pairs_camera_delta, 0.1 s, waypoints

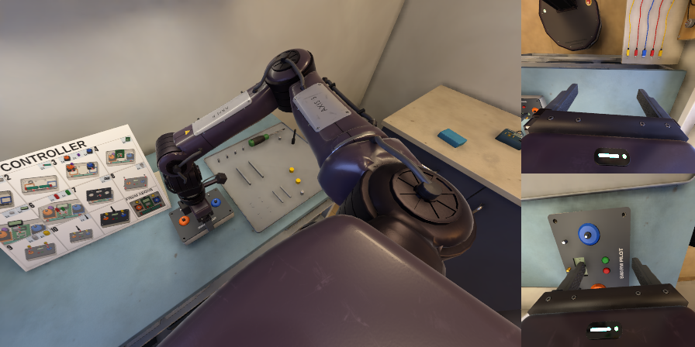R -184 137 662, 0 62 79, 59 64 -50, 86. L -398 319 277, 0 62 78, -85 41 -33, 110. Base. Head -46 52. Camera 649, 0 -62 -78

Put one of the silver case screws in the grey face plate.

R: position x=+0 y=-4 z=-5 rotation rx=-0.4 ry=-0.5 rz=-0.1 | L: position x=+0 y=-1 z=+0 | base forward=+0 left=-1 turn_left=+0.0
